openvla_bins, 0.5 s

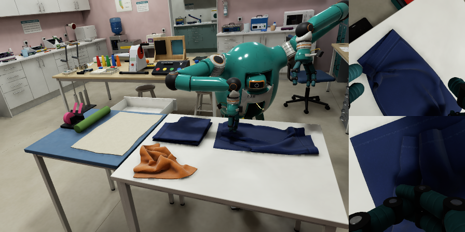R 297 69 1219, 8 92 38, 53 -36 77, 0, tips 0 6 137, 12 -4 141, -12 -4 141. L 581 -152 1080, -1 100 2, -88 0 -47, 95, tips 0 56 146, 12 -57 147, -12 -56 147. Base. Camera 1476, -10 -90 -41

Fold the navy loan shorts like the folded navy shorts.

145 117 100 127 86 108 38 128 128 127 128 129 128 128 128 128 142 139 141 141 62 115 158 128 123 127 128 133 127 128 134 128 128 128 128
